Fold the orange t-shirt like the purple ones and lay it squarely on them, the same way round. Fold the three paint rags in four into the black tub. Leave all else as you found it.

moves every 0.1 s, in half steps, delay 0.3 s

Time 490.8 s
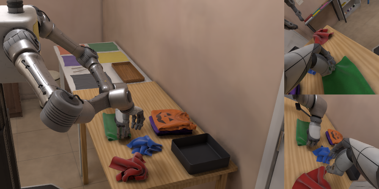C526 R497694563500600500552500586034t514525634i525575636m506576635r489576632e445619466 L481732605498600508476492597000t518452631i525438635m507440634r489442632e427660695

Lt498513502i500496500m500494501r500490500
L498494501t498510503i500497501m500496501r500494500
L496490505497500499500t498510502i500494501m500494501r500494500
L496486509495500498500t499503500i500498500m500498500r500498500
L494484515492500498500t499504500i500496500m500496500r500496500e496490523
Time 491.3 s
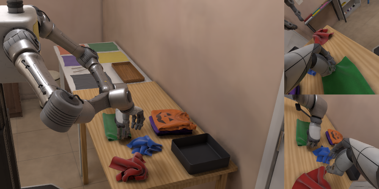C526 R497694563500600500552500586034t514525634i525575636m506576635r489576632e445619466 L481732604498600508476492597003t517457633i524438635m507438635r489438631e428660694

L494484519492500498500t500501500i500499500m499500500r499500500
L493486517492500498500t499503500i500497500m500497500r500497500
L493488513493500499500t499506500i500494500m500494500r500494500
L497492506t499508500i500492500m500492500r500492500
hold
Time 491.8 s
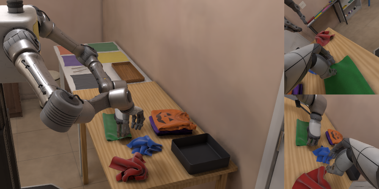C526 R497694563500600500552500586034t514525634i525575636m506576635r489576632e445619466 L481728607500600503476497597019t516467634i525432636m506432635r489431631e426658699

hold
hold
hold
hold
L497498504
